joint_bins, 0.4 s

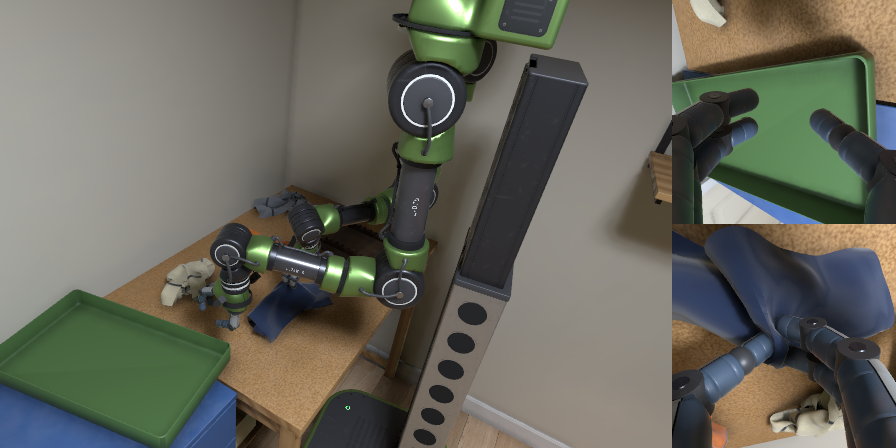R joints -53 1 90 -25 -113 -32, 351 52 127, 19 14 -97, 10 98 16, 0, tips 0 -14 143, 12 2 147, -12 4 144. L joints 18 -11 110 -4 -105 -34, 437 298 172, 52 -14 -84, -81 22 -54, 36, tips 0 27 145, 12 -26 146, -12 -26 147. Torso joints 816. Base. Camera -34 956 939, 25 -81 -52, -92 -37 13

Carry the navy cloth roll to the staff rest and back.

131 134 111 129 127 126 0 128 128 128 128 128 128 128 128 128 128 128 128 128 128 128 73 128 128 128 128 128 128 128 128 128 128 128 128 128
